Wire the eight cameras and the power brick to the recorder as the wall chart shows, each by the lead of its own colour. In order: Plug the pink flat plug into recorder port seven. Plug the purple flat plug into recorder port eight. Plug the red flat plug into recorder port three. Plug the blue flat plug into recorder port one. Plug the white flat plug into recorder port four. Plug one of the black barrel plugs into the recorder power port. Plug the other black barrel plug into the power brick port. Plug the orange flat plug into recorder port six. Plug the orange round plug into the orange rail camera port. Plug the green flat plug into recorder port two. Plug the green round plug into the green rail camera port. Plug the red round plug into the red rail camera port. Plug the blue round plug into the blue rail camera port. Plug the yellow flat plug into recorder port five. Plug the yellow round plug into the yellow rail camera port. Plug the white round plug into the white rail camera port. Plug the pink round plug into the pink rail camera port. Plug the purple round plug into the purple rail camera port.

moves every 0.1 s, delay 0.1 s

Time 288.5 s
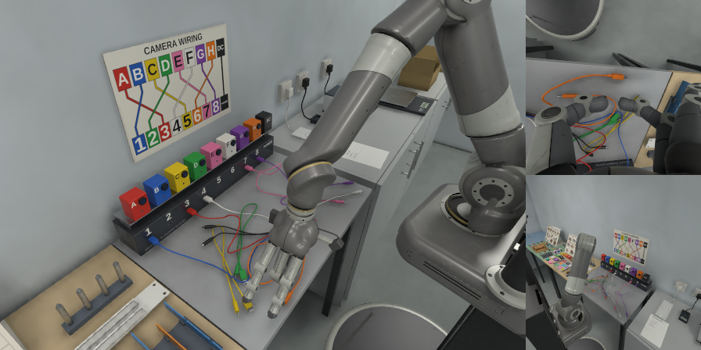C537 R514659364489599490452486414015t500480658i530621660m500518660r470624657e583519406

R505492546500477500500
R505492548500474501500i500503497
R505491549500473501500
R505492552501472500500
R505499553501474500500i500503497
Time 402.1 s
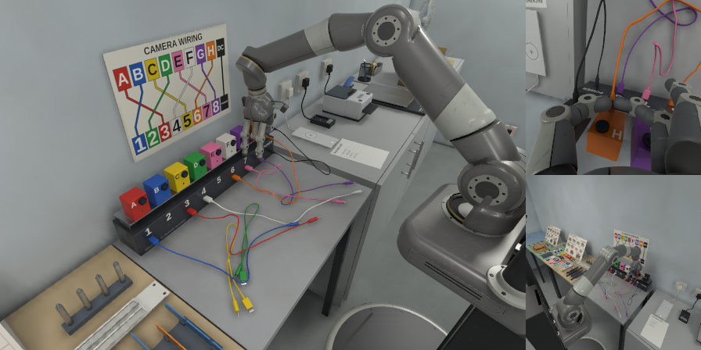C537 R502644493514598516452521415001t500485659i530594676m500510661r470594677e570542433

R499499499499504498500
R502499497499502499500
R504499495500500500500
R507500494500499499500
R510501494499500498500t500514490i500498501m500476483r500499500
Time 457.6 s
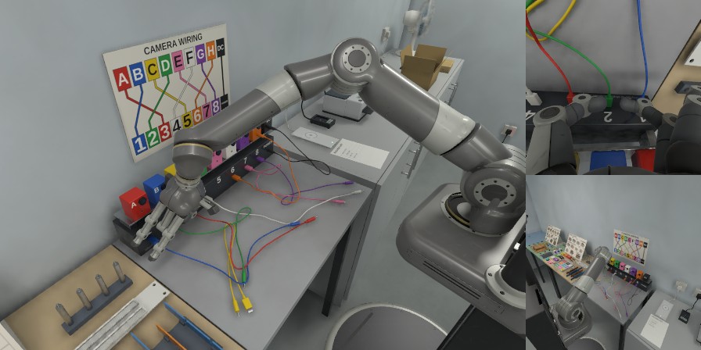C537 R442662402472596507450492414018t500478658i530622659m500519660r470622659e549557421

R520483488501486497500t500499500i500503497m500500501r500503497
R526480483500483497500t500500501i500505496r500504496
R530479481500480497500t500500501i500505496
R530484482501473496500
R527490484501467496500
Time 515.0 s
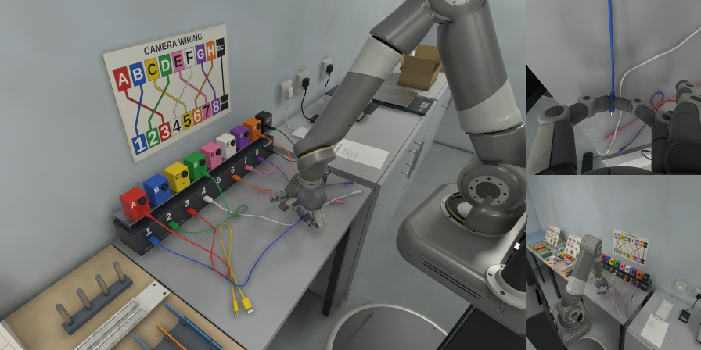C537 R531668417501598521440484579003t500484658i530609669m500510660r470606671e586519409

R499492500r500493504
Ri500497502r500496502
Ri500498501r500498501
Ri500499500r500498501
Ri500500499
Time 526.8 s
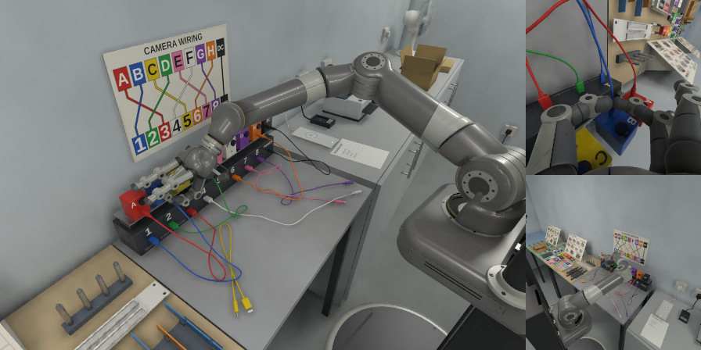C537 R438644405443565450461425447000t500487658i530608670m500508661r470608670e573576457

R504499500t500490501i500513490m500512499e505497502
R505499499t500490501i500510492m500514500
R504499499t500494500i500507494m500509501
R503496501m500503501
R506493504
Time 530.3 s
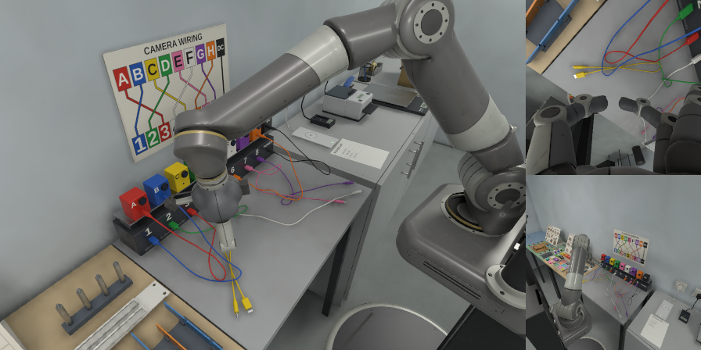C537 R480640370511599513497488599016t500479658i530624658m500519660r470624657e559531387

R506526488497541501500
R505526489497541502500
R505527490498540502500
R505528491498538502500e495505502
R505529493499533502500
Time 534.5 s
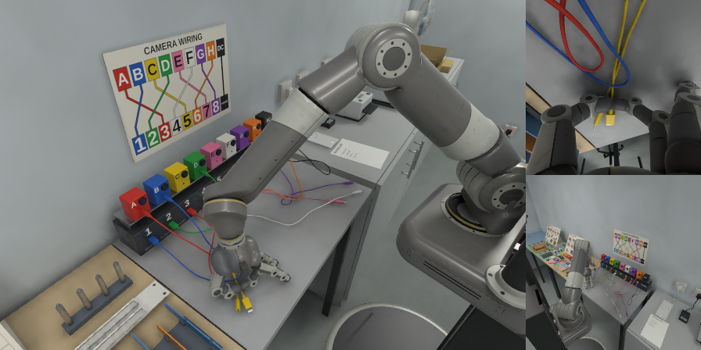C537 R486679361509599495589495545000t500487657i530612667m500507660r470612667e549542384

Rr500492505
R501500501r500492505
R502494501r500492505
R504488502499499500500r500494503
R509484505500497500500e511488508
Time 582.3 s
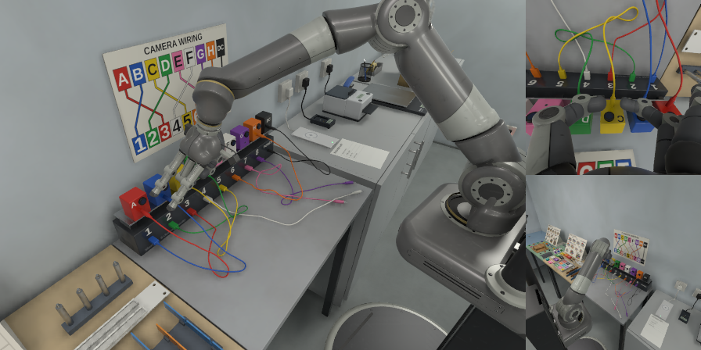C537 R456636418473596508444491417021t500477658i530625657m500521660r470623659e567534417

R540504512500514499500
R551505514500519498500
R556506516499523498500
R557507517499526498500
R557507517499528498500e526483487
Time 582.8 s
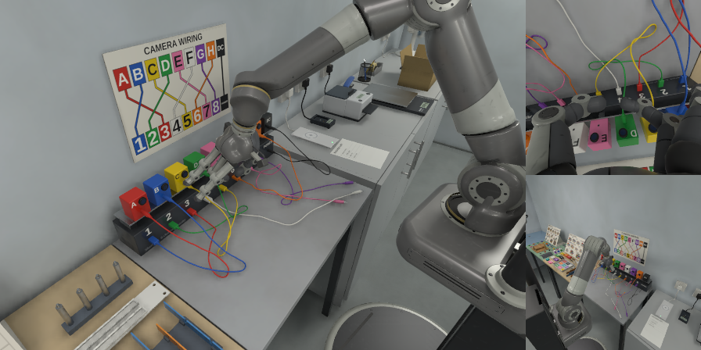C537 R483639427479596517417492444021t500476658i530625657m500521660r470623659e582521411

R557507516499530497500
R556506517498531497500
R554506517498532498500
R555507517498532498500
R555507516497532498500
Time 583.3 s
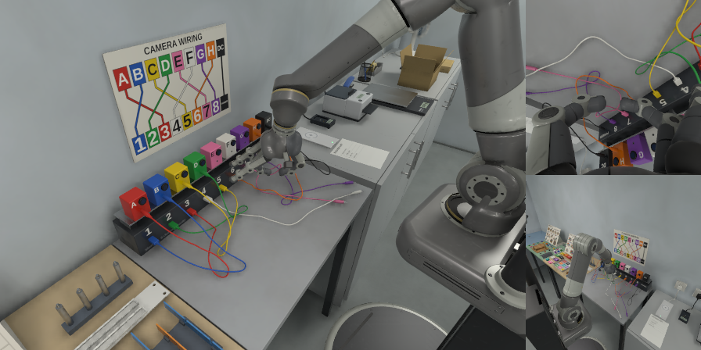C537 R515643436493597521400493502021t500476658i530625657m500521660r470623659e595514404

R554506517497532498500
R554506517498532498500
R555507517498532498500
R556507518498531499500
R557507518498529500500
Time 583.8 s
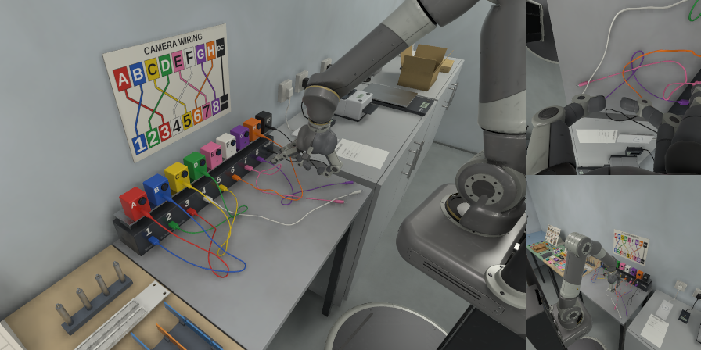C537 R546647446507598516420495560021t500476658i530625657m500521660r470623659e604510400

R558507517498527500500
R558508518498526500500
R556512518498523500500
R548524515499517500500
R537536511500512500500
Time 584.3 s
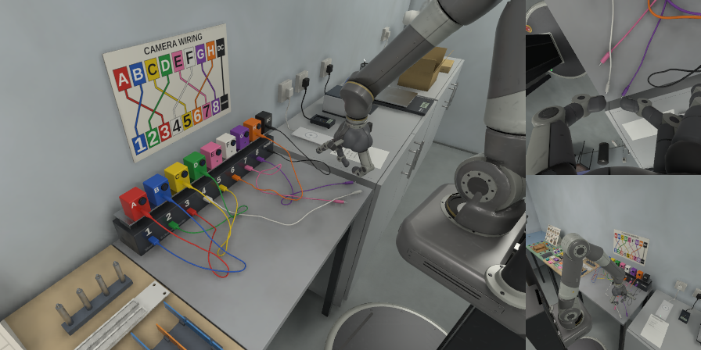C537 R579656456511599508457497590021t500476658i530625657m500521660r470623659e610510402

R520536506500506499500
R507529502
R501519500
R499511499
R500505500
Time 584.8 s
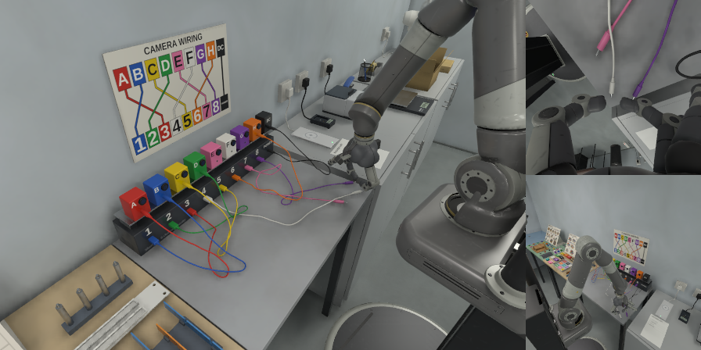C537 R582668457512599507460498592021t500476658i530625657m500521660r470623659e605514413

hold
hold
hold
R499508499500503500500
R499516499500505500500
R499518500
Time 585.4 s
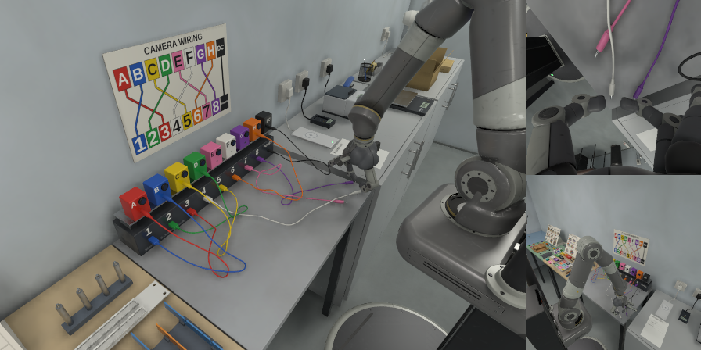C537 R582671457513599507463498593021t500476658i530625657m500521660r470623659e602516416

R500515500
R500512499
R500510500
R500507500
R500505500
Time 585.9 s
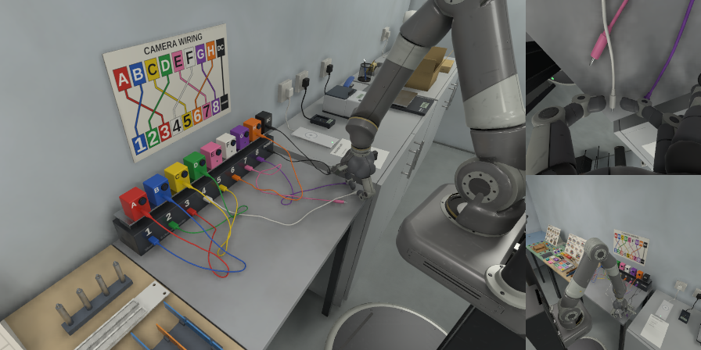C537 R582678457513599507464498593021t500476658i530625657m500521660r470623659e597519421

hold
hold
R500500500t500504500m500496500r500502498
Rt500505500m500495500
Rm500495500
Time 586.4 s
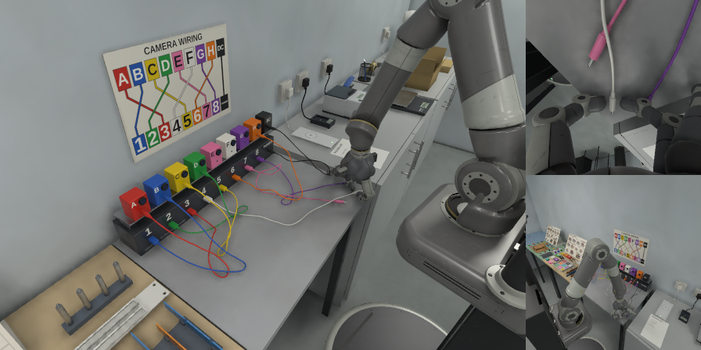C537 R582679457513599507464498593016t500479658i530625657m500518660r470622659e597520421

Rt500504500m500495500
Rt500503500m500495500
Rt500503500m500495500
Rt500504500m500495500
Rt500504500m500499500
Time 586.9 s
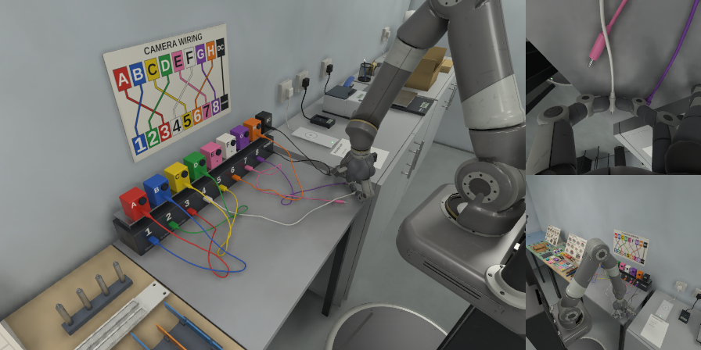C537 R582679457513599507464498593005t500483658i530625657m500512660r470622660e597520421

Rt500502498i500498502m500495497r500502498
Rt500501498i500495504r500499500
R500500500t500502498i500494505m500493496r500498501
R500497500i500493506m500495498r500499501e506498500
R500493500t500503499i500495504m500495498r500501499
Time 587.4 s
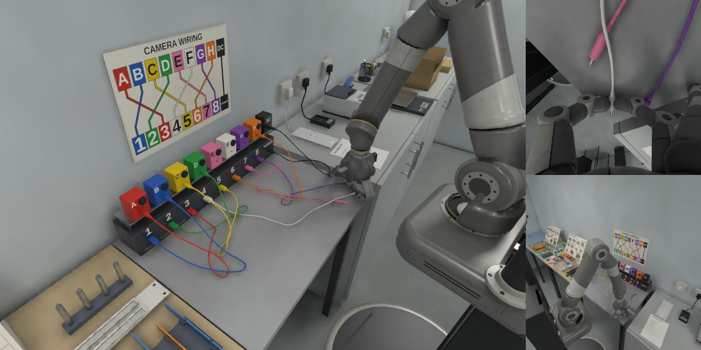C537 R582679457513599507464498593003t500484657i530619661m500510659r470616664e598519421

R501491500t500504499i500494505m500494498r500501499
R500490500t500504498i500493505m500493497
R500488500t500505497i500493505m500492496r500496503
R500486500t500506497m500491495r500494504
R500483500i500495503r500494505
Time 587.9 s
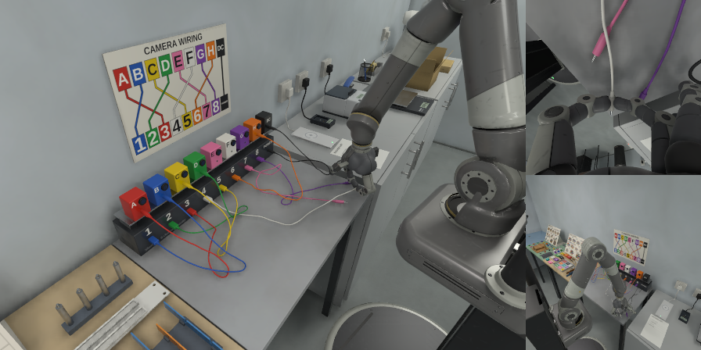C537 R582672457512599507464498593003t500484658i530610668m500510660r470615665e602516416

R500483500t500507496i500495503m500490494r500494504
R500486500i500495503m500489494r500494504
R500490500t500508496i500494503m500488493r500497502
R500494500i500494503m500487493r500496502
Rt500509495i500494503r500496502
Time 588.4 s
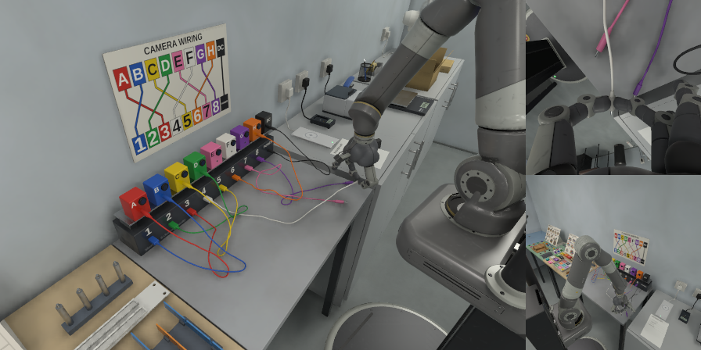C537 R582666456512599507464498593002t500484658i530603672m500510660r470608670e606513411

Ri500495503m500486492
Rt500510495i500495502m500485491r500494503
R499499500t500510494i500497501m500484490
R497495499500498501500t500511494i500502499m500483490
R494489496500495502500i500505498m500483489r500501499
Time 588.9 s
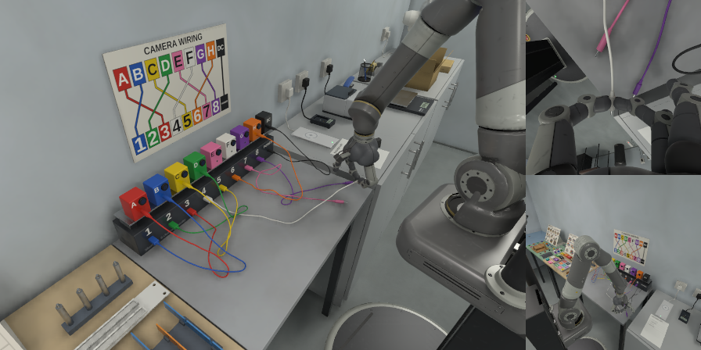C537 R582665456512599507463498593002t500484658i530597675m500510660r470600674e607513410

R490482493500493502500t500511493i500506497m500482488r500503498
R486477492500491503500t500512493m500481488
R482476490500487504500m500480487
R479476489500484503500
R476479490501481503500t500513492m500479486
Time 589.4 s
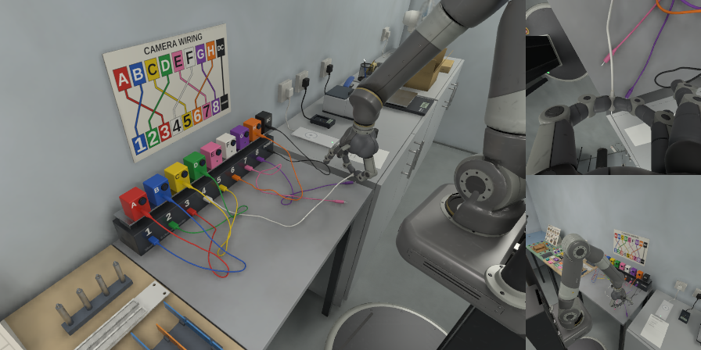C537 R573652452504599510444494582002t500484658i530603672m500510661r470603672e613508397

R474483492502478503500i500499501r500499501
R474486493502477504500t500514491m500478485r500498501
R473487493501477504500
R472487493502477503500t500515490i500497501m500477484r500498501
R472488493502477503500
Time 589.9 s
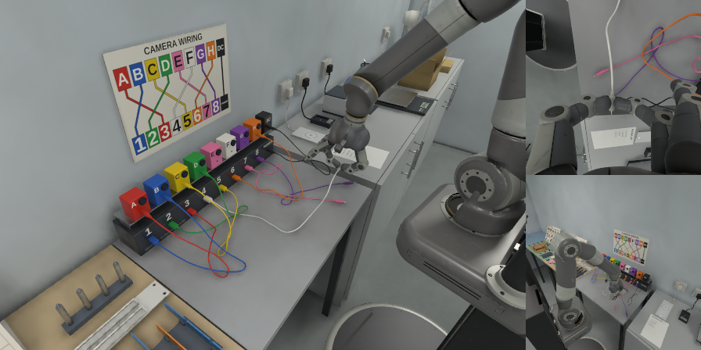C537 R558644447493599514414487550002t500484658i530601673m500510660r470601673e615507390

R472490494501477504500t500516490i500497501m500476483r500498501
R472492497501477506500i500498501m500475482r500497502
R472493499500478507500
R473495500499478508500t500517489i500498502m500474481r500497502
R472496501498478509500
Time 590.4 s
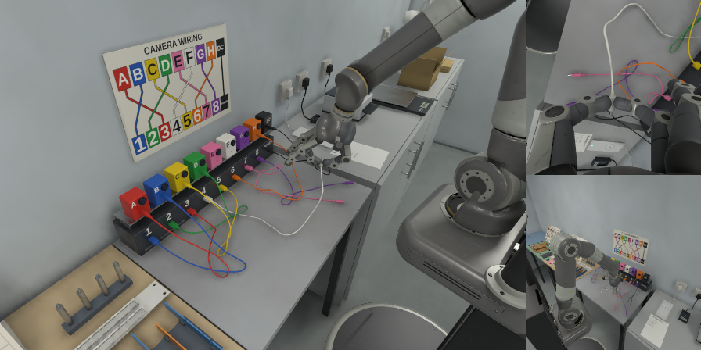C537 R542640445478597509403477508002t500485658i530598674m500510661r470598675e614507391

R471497502498478509500t500517488i500497501m500473480r500497501
R471497503498478509500
R472497503498478509500
R472498503498479510500
R471498504498479510500
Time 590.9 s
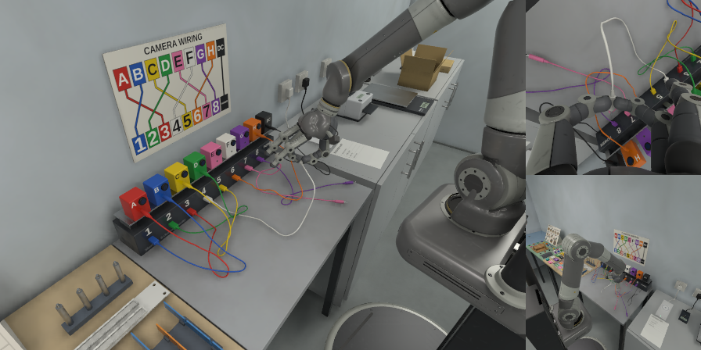C537 R525638445462592492413461469002t500485658i530595676m500510661r470595676e611510404

R470499506497478509500e497514543
R468501508496479509500
R465502512494481510500
R462503513491482510500
R464505514491483509500
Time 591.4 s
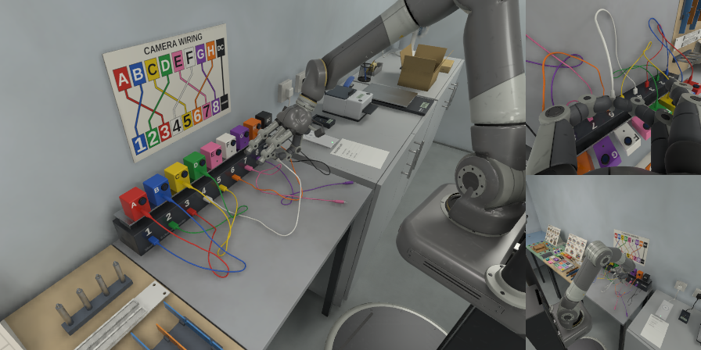C537 R506638450455583467439444444002t500485658i530595676m500510661r470595676e606523431

R467507514492485508500
R471507514493489506500
R474507513495494505500
R477507512497498504500
R480507511
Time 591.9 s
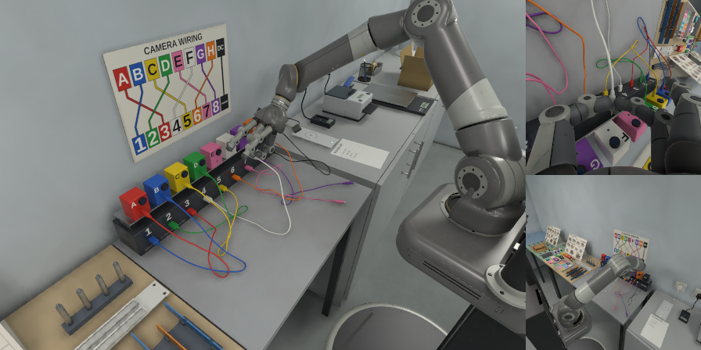C537 R489642458454573449457432441002t500485658i530595676m500510661r470595676e597542450

R484506509499501501500
R488505508
R494503505500501501500
hold
R500499500
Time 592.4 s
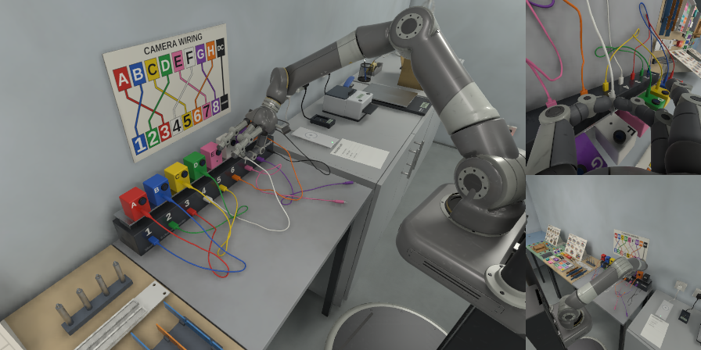C537 R485644460453572449457431442002t500485658i530595676m500510661r470595676e593548453

hold
hold
hold
R495499505498497498500
R490499510497494496500
R490501508
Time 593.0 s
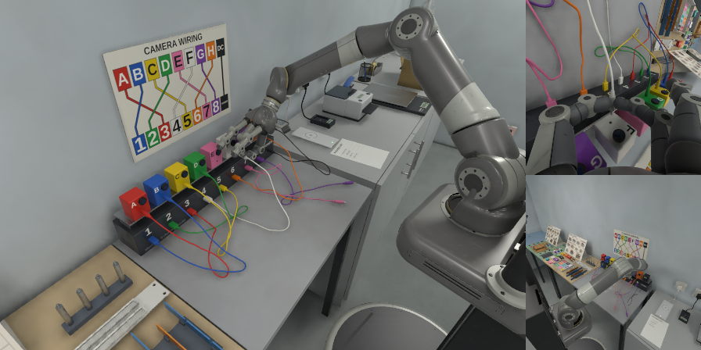C537 R483643462456572446457430442002t500485658i530595676m500510661r470595676e589552454

R494501504499498499500
R497499502
R496500503
R496500503
R497500502
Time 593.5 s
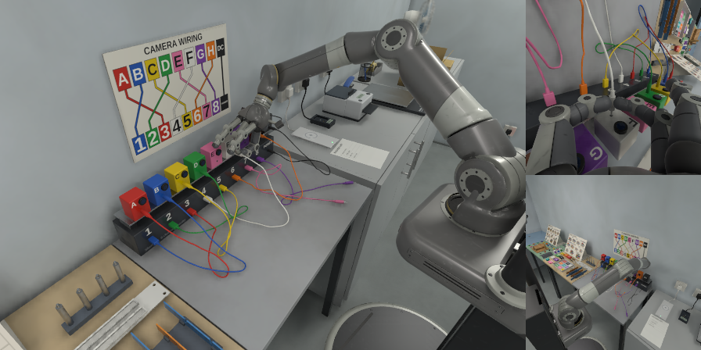C537 R480644464459572444458430442002t500485658i530595676m500510661r470595676e586556455

R496499503
R495500503
R495500503
R497499503
hold
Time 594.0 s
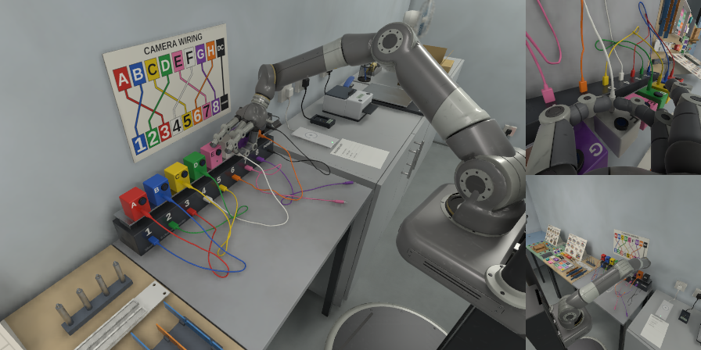C537 R479644465459572444458430442002t500485658i530595676m500510661r470595676e584557455

R497500502
hold
hold
R499499501
R500499500t500513492i500499501m500479486
Rt500505497i500500501m500492496
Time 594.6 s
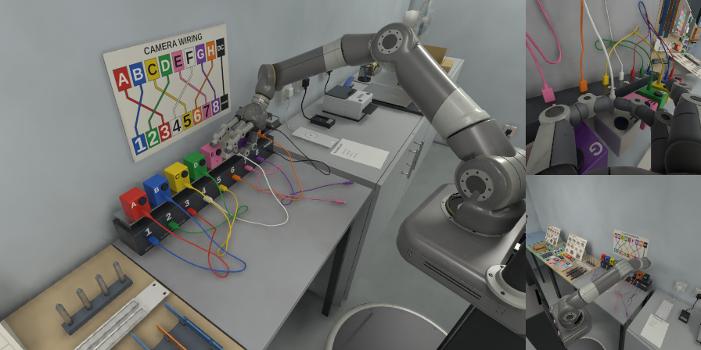C537 R479644465459572444458430442002t500485658i530595676m500510661r470595676e584557455

Rt500499500i500500499m500501500
R500500500t500498500i500500499m500502500
Rt500496500m500504500
Rt500495500i500501500m500505500
Rt500495500i500515493m500507500r500514492
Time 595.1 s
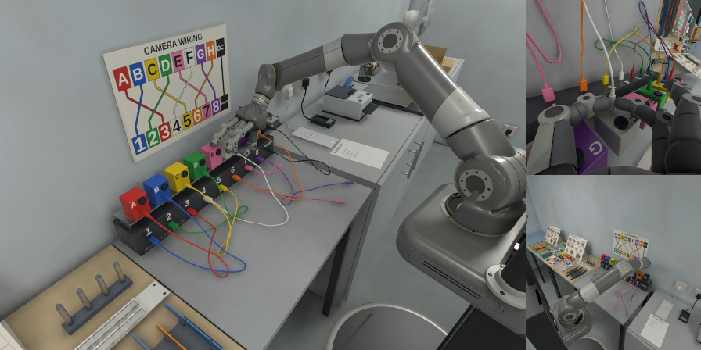C537 R478643465459572444458430442006t500482658i530595675m500512661r470595676e584557455

Rt500497500i500517491r500517491
Ri500521488r500517490
Ri500517488r500515490
R501500500500501500500i500512491r500513490
R504500498500504504500i500506495r500511492
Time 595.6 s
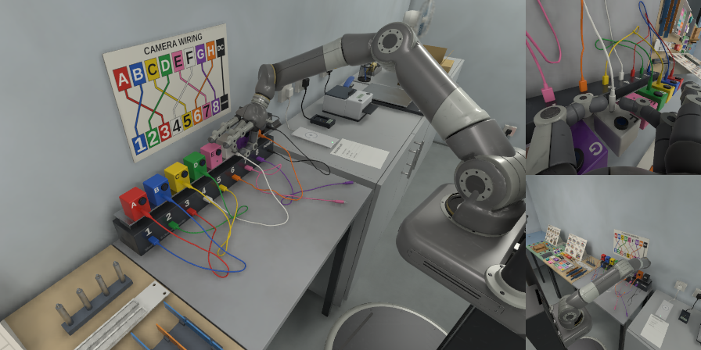C537 R479644465459572444458430442016t500479658i530620661m500518661r470616664e585557455

R508499495500507508500i500505496m500500499
R511499494500508510500r500503497
R509500494501508509500t500501500
R506502494500505506500
R503503493
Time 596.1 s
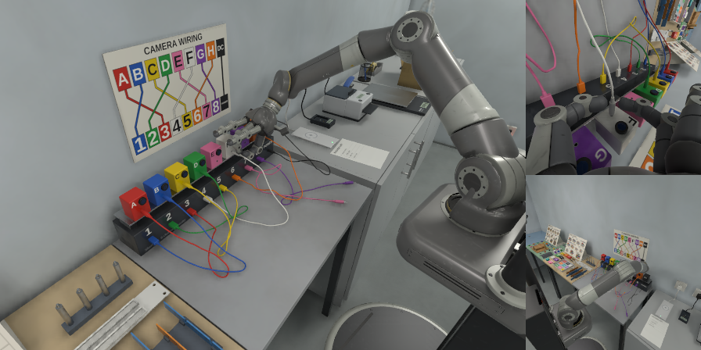C537 R482644462443565451461425447016t500479658i530624658m500518660r470624657e598550457

R501503496
hold
hold
Rt500505499m500495500
hold
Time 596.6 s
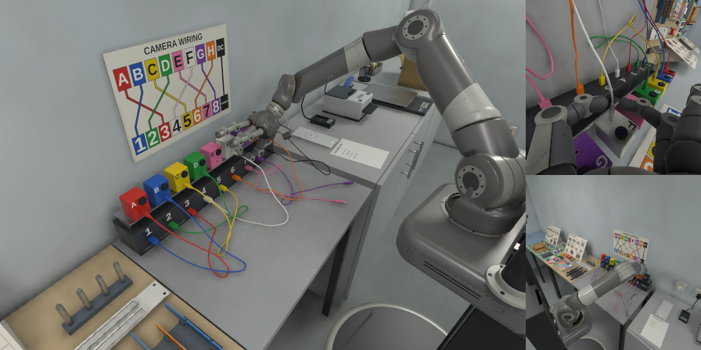C537 R483644461442564450461424447014t500480658i530624657m500518660r470624657e599550457

Rt500505500
Rt500504500m500495500
Rt500503500m500495500
Rt500503500m500495500
Rt500504500m500495500
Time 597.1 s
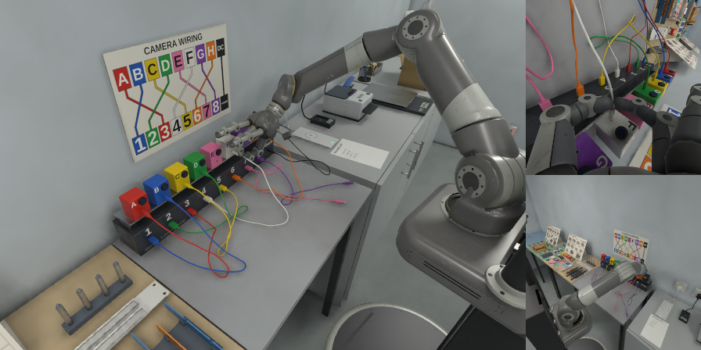C537 R483644461442564450461424447001t500486658i530624657m500510660r470624657e599550457

Rt500504500m500495500
Rt500502499m500496498r500500501
Rt500503497i500498502m500494496r500497503
R500499500t500504497i500496503m500494496r500495504
R500498501i500496504m500494497r500493506
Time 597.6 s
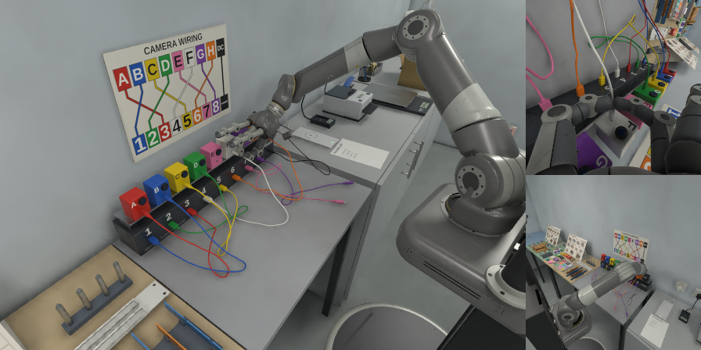C537 R483644461442564450461424447000t500487658i530623659m500508660r470622659e599550457

R500498502r500494505
R499499503i500495504
R497499503i500497502r500497502
R496500503
R495500504i500499501
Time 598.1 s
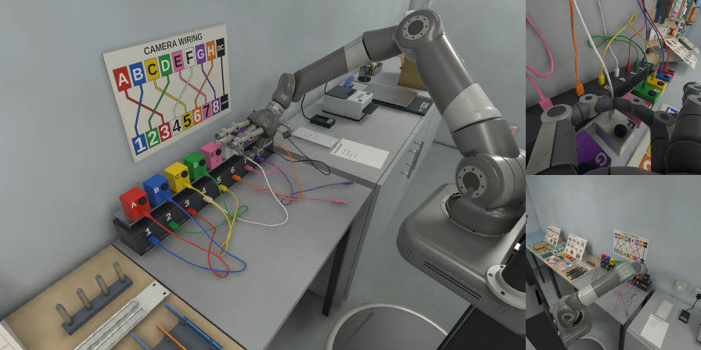C537 R482644462442564450461424447000t500487658i530617663m500508660r470616664e599550457

R494500505m500494497
R494500506t500505497i500498501m500493496
R493500506i500499501m500492496r500499501
R492500507t500506497i500499500m500491495
R493500506i500498501m500490495r500498501
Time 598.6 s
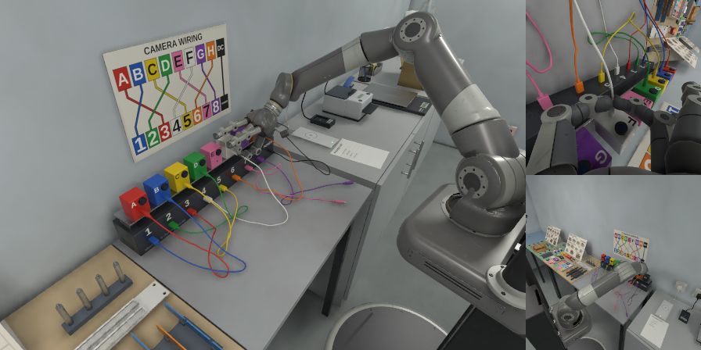C537 R481644463442564450461424448000t500487658i530616664m500509661r470615665e597552457

Rt500507496i500499501m500490494r500498502
R494500506i500498502m500489494r500498502
hold
Rt500508495i500499500m500487492
hold
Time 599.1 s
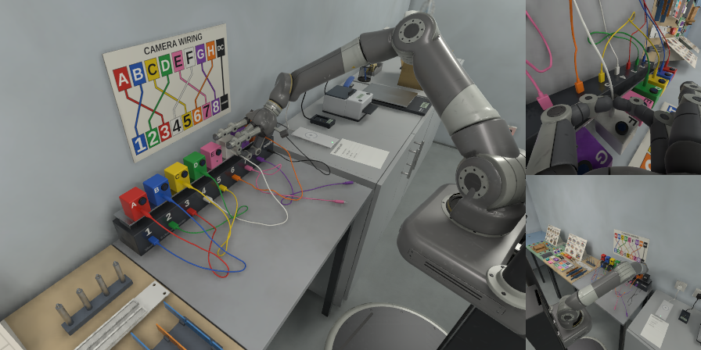C537 R481644463442564450461424448000t500487658i530613666m500509661r470613667e597552457

R495499505t500507496i500503498m500489493r500501499
R498498503t500501497i500506495m500498496r500506495
R501498501t500493499i500509493m500508499r500510492
R503499499t500491500m500512500r500511491
R504499498t500490500i500509492m500513501
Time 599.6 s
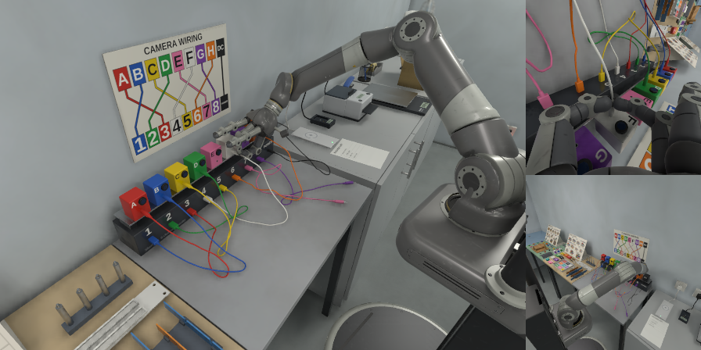C537 R481644463442564450461424447008t500482657i530620661m500514659r470621660e598551457

R503498499t500494501i500505496m500507501
R504496501t500498500
R507493504
R510489506
R512487506
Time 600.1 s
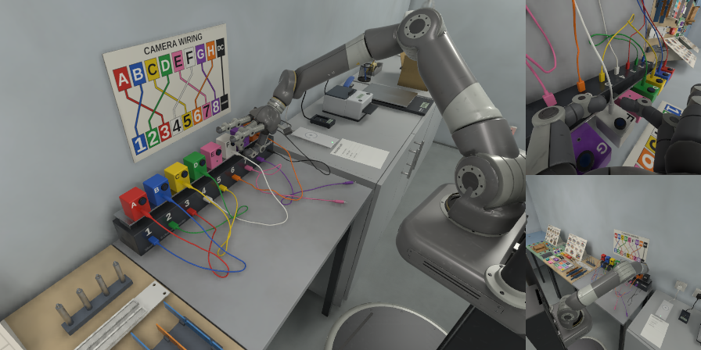C537 R485640464442564451461424447020t500477658i530625657m500521660r470624657e601549456

R510489504
R505495503
R501499501
hold
hold
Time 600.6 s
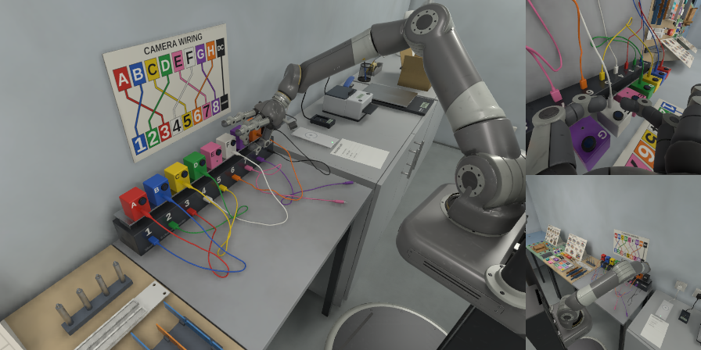C537 R487638466442564450461424447020t500477658i530625657m500521660r470624657e603547456

hold
R506499497505502496500t500499500e498483486
R513497494510505491500e498467472
R520495488515507487500e503459463
R525496487518509483500e505457456
R529497486517513481500e503458450
